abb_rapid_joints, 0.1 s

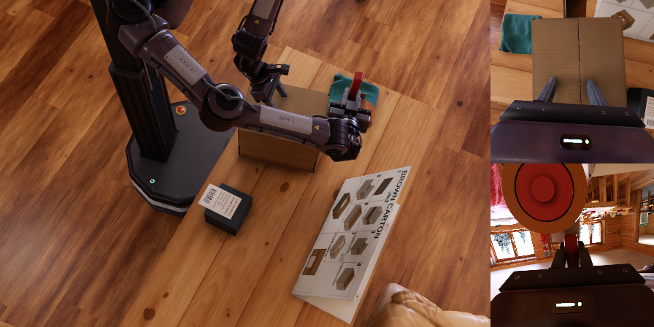R joints 71 28 -90 42 -43 68 31, 625 -86 352, -5 97 -26, -100 -4 2, 22. L joints 85 -10 -122 91 -64 -36 8, 425 -88 214, 50 -3 -86, -6 -100 0, 58. Torso joints 933. Base. Camera 564 -944 1624, -12 40 -91, 96 28 0
T_ROB_R: MoveAbsJ [71.2,28.2,-90.1,42.4,-42.9,67.8,30.7], vmax, fine, tool0;
T_ROB_R: g_MoveTo 21.9;
T_ROB_L: MoveAbsJ [84.7,-10.0,-121.6,90.5,-63.6,-35.7,8.4], vmax, fine, tool0;
T_ROB_L: g_MoveTo 58.2;
Set_torso [933.3];
Set_base [0.0,0.0,0.0];

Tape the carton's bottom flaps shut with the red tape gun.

T_ROB_R: MoveAbsJ [71.8,25.5,-92.2,37.7,-42.1,70.4,32.2], vmax, fine, tool0;
T_ROB_R: g_MoveTo 11.9;
T_ROB_L: MoveAbsJ [84.4,-10.0,-122.0,90.1,-63.0,-35.6,8.0], vmax, fine, tool0;
Set_base [0.0,-0.2,0.0];
